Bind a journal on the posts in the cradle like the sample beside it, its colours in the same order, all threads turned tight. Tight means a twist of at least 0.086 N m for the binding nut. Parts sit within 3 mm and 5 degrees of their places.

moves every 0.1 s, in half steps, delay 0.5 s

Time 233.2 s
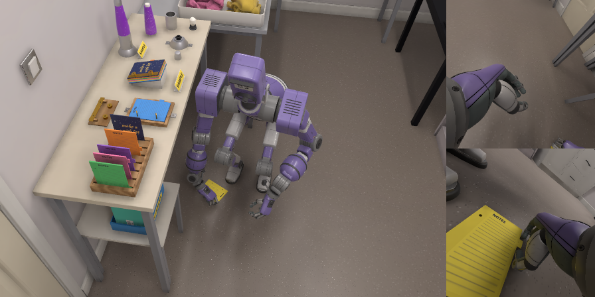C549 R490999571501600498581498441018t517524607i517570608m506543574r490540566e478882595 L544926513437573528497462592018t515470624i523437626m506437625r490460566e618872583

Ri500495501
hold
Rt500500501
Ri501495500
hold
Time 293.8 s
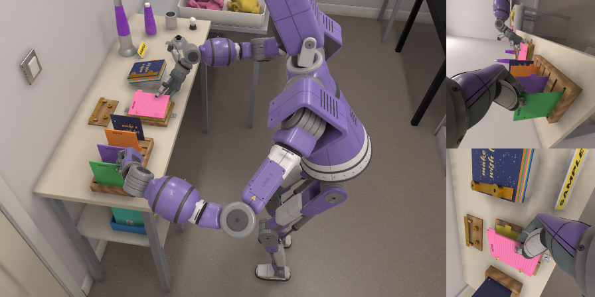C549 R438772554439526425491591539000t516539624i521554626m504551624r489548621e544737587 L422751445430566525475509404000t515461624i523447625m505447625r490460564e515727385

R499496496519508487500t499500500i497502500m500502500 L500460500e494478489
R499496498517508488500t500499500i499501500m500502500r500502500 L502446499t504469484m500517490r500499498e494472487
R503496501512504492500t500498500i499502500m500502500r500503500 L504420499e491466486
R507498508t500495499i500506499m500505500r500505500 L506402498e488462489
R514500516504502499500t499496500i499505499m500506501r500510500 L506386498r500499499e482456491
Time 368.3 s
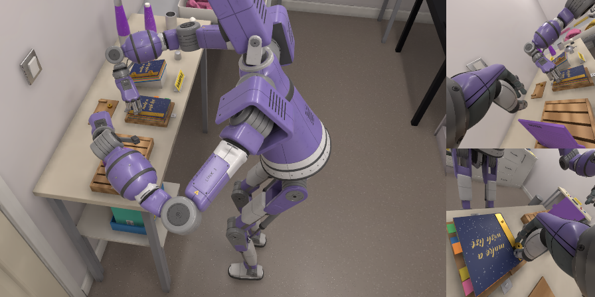C549 R418772534500600501518501402013t515533625i524562626m506560625r490540563e479714579 L409736472482589542536546419013t515467624i524439625m507439625r490460566e478719383

R502502499500586500500
R502502499500586500500r500501498
R499502498500592500500
R499502498501602502500
R499502498501610502500r500501499
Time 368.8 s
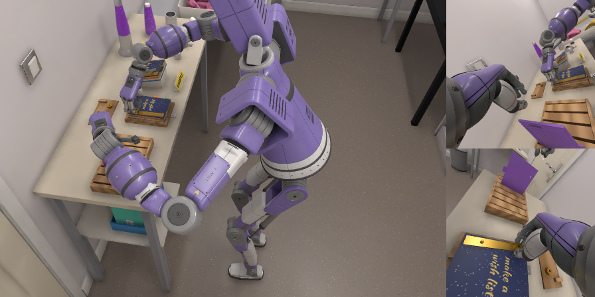C549 R418772534500600500438500422012t515533624i524561625m506559625r490540559e494713594 L410736472482589542536546419013t515467624i524439625m507439625r490460566e478719383

R497502499501616502500
R498500501500618500500
R498500501500624500500
R500502500502600499500t501508498i499496499m500497499e452530417
R500500500502562499500t500501500i500499500m500499500
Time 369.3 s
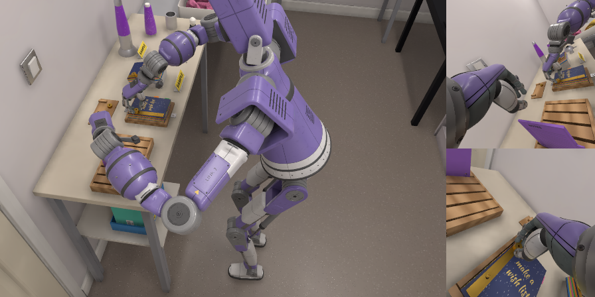C549 R418772534500600500400500495012t515533624i524561625m506559625r490542556e493721590 L410736472482589542536546419013t515467624i524439625m507439625r490460566e478719383

R500500500502524499500t500499500i500501500m500501500
Rt501499500i500502500m500502500
R500502500502478499500t501499500i500503500m500502500
R500502500502432499500t501498500i500503500m500503500
R500500500500396500500t500496500i500504500m500505500r500499503e546466586
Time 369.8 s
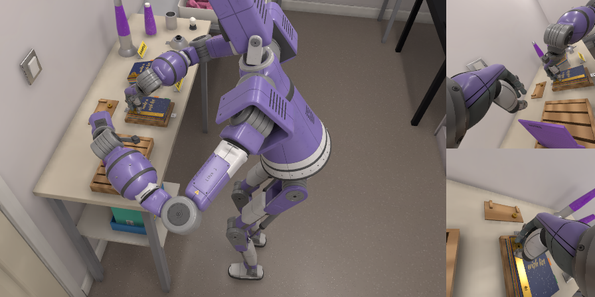C549 R418772534499600499439500579013t514532625i524561625m506559625r490543556e483730572 L409736472482589542536546419013t515467624i524439625m507439625r490460566e478719383

R503500501499380498500m500505500r500499505
R502498499499380498500r500499505
R500500500498384501500r500499506e542452562
R500498500498388501500i499500500r500499505
R501498502498400501500t501500500r500499504e508448529
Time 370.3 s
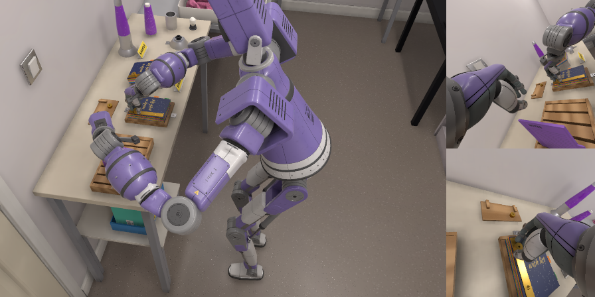C549 R418772534500600500420500561019t515529625i524564625m506562625r490543556e487727581 L409736471482589542536546419013t515467624i524439625m507439625r490460566e478719383

R498500501498410501500
R496498501498416501500
R498498501498416501500
R498498501498416501500
R499498498498410501500
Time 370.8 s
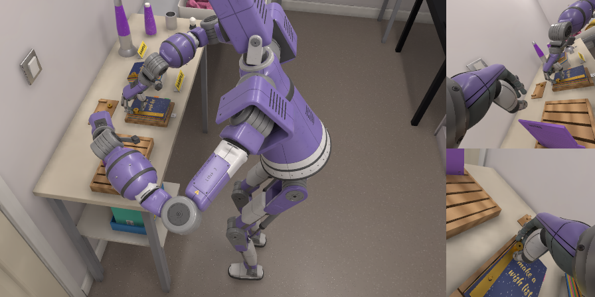C549 R419772534500600501407501463025t514526625i524567625m506567625r490540565e495715595 L410736472481589542536546419013t515467624i524439625m507439625r490460566e478719383

R499500498500398500500
R499500498500386500500t500506499i500496500m500496500
R499500498500382500500m500495500
R499498498500396500500t500505500i500496500m500495500
R502498499502440499500t500503500i500495500m500495500
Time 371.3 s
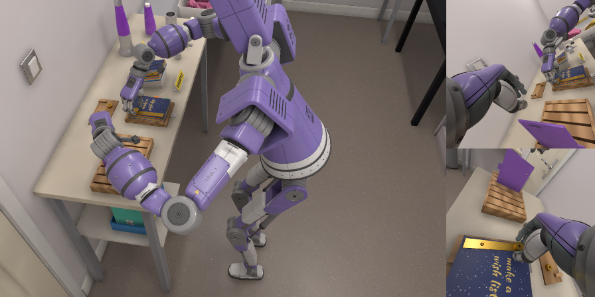C549 R418772534500600500458500409025t515526625i523567625m506567625r490540566e489713590 L410736472482589542536546419013t515467624i524439625m507439625r490460566e478719383

R502498499t500499500m500495500
Rm500498500
Rt500507498i500499499m500499499
Rt501514497i499497499m500497498r500500497
R499500503500500500500t501517495i499495498m500494497
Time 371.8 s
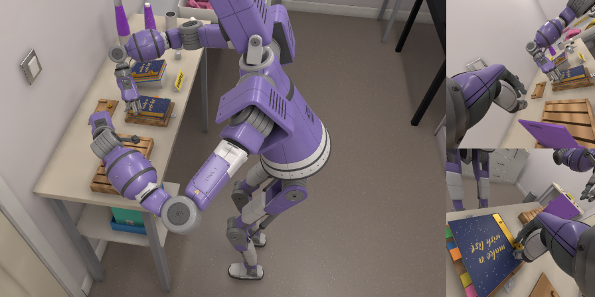C549 R418772534500600499548499412017t515530625i523562625m506562625r490540566e472712570 L409736472482589542536546419013t515467624i524439625m507439625r490460566e478719383

Ri499494498r500500497
R501500502i499493498m499492497r500500497
Rt502514496
Rr500500497
hold
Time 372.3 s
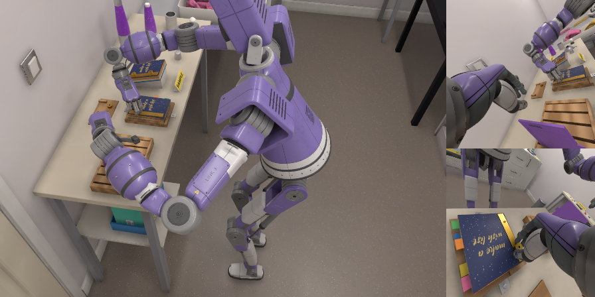C549 R418772534500600500551500414013t515532624i524561625m506560625r490540563e472712570 L409736472482589542536546419013t515467624i524439625m507439625r490460566e478719383

R500500500500502500500r500501497
R500502500500538500500e523500543
R500502500500586500500
R501500504500612500500r500501499
R501500504500620500500
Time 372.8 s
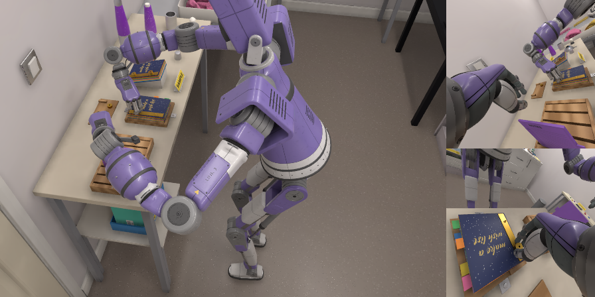C549 R418772534500600500551500414012t515533624i524560625m505560625r490540559e472712570 L409736472482589542536546419013t515467624i524439625m507439625r490460566e478719383

R501500502498610501500e568490570
R500500500498596501500t500512496i498492497r500501499
R500500500498588501500
R500502500498586501500e530504519
R501502502500584500500
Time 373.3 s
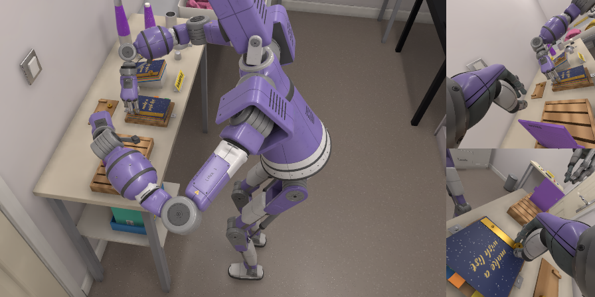C549 R418772534500600501473501404012t516534624i524561626m505560625r490542557e485714587 L410736472481589542536546419013t515467624i524439625m507439625r490460566e478719383

R501502502500586500500
R499502503500596500500
R499500503500604500500t498512496
R499500503500614500500
R499500503501618502500e451544432
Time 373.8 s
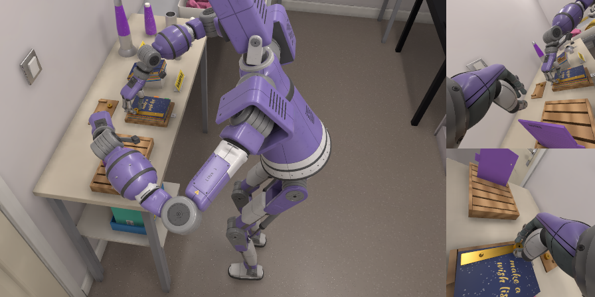C549 R418772534500600500417500445012t516533624i524560625m505560625r490543556e495712595 L410736472481589542536546419013t515467624i524439625m507439625r490460566e478719383

R499500503503620501500
R499500503502618499500t499510497i499494498m500495498
R501500502502582499500t500505499i500498499m500499499e460520433
R501500502502540499500t500501500i500501500m500501500
Rt501500500i500502500m500502500
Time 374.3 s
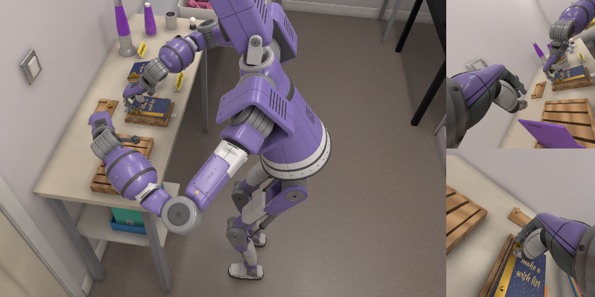C549 R418772534500600499411500545012t516533624i524560625m505559625r490543556e489723585 L410736472482589542536546419013t515467624i524439625m507439625r490460566e478719383

R501500502500496500500t500499499i500503500m500502500
R501500502500456500500t500499499i500503500m500503500
R500502500500410500500t500497499i500504500m500504500
R501500502500386500500t500497500e554462589
R503500501500380500500m500502500
